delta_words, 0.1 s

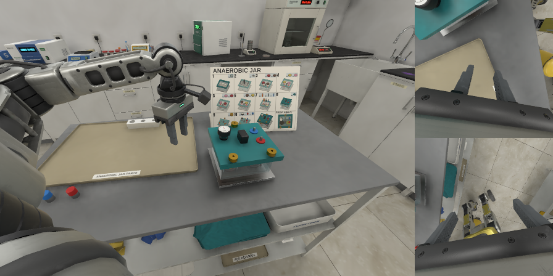R 362 95 40, 0 100 0, 68 0 -73, 110. L -85 287 374, 1 100 0, -48 1 -88, 40. Base. Camera 455, 0 62 78, 100 0 0

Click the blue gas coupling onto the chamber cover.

R right 0 tipaway 0 L left 60 down 12 near 7 tipaway 0 B500500500
